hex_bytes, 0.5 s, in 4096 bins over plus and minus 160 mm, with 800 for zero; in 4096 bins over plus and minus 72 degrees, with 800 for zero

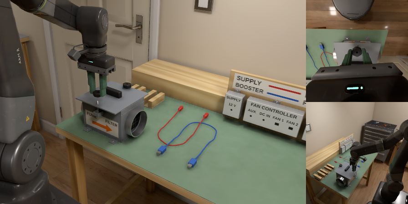R -161 413 847, 0 100 0, -89 0 46, 30. Base. Camera 588, 2 47 88, 100 -4 0

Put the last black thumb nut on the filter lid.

81C81885E8077FF7DFFFF800800800
